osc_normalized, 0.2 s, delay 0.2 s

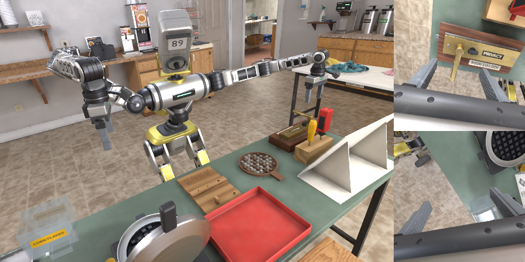R 330 -392 335, 0 0 -100, 96 -29 0, 110. L 368 604 214, -1 1 -100, -1 -100 -1, 80. Base. Camera 1025 -470 671, -77 44 -47, 53 85 -8

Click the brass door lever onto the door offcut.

[0.000, 0.000, 0.000, 0.000, 0.000, 0.000, -1.00, -0.002, 0.000, 0.002, 0.000, 0.000, 0.000, -0.45, 0.000, 0.000, 0.000]
